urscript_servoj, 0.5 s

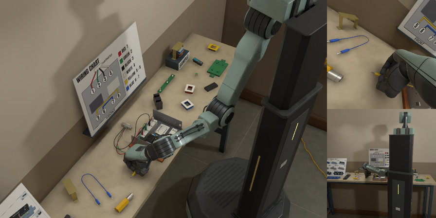R joints -93 24 83 -37 -98 77, 169 588 9, -1 5 -100, 99 15 0, 0, tips 22 44 129, 25 66 131, 8 53 79, -13 50 70. Torso joints 660. Base. Camera -658 1197 1472, 50 -47 -73, -68 -74 0
servoj([-1.6230, 0.4244, 1.4559, -0.6464, -1.7174, 1.3402])
rq_move(255)
set_thumb([0.022, 0.044, 0.129])
set_index([0.025, 0.066, 0.131])
set_middle([0.008, 0.053, 0.079])
set_ring([-0.013, 0.050, 0.070])
set_torso([0.660])
set_base([0.000, 0.000, 0.0000])

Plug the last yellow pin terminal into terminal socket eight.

servoj([-1.6306, 0.4429, 1.5368, -0.6844, -1.7949, 1.2284])
rq_move(254)
set_thumb([0.022, 0.047, 0.127])
set_index([0.025, 0.064, 0.129])
set_ring([-0.013, 0.050, 0.071])
set_base([0.000, 0.000, -0.0006])
